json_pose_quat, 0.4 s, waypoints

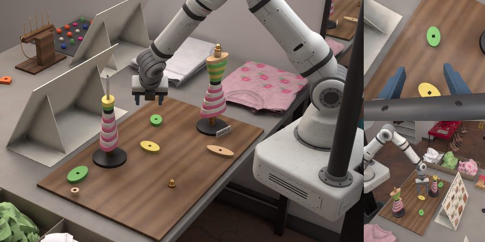R 583 200 164, 37 -33 -87, -68 -74 -1, 62. Camera -638 1394 1144, 57 -63 -52, -73 -69 4
{"arm": {"position": [0.583, 0.200, 0.164], "rotation": [0.091, 0.900, -0.351, 0.243], "gripper": 0.062}}

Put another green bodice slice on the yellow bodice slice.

{"arm": {"position": [0.643, 0.104, 0.061], "rotation": [0.094, 0.898, -0.354, 0.245]}}
